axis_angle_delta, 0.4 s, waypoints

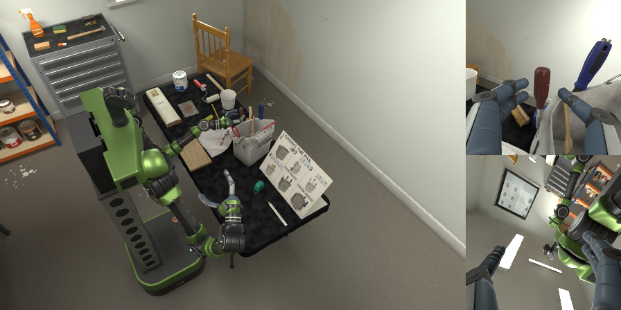R 256 -387 542, -6 100 5, -83 -2 -55, 122, tips 0 -70 145, 12 69 147, -12 69 146. L 723 200 234, 97 21 -7, 22 -96 18, 46, tips 0 32 145, 12 -31 147, -12 -31 147. Base. Camera -23 -1033 1565, 32 56 -77, 87 -50 -1

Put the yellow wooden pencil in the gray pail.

right position: -0.1 0.0 0.0; gripper: 12.2; index: 0.0 0.0 0.0; middle: 0.0 0.0 0.0
left position: -4.3 -0.9 4.2; gripper: 4.5; thumb: 0.0 0.1 0.0; index: 0.0 0.0 0.0; middle: 0.0 0.0 0.0
base: 0.0 0.0 0.0
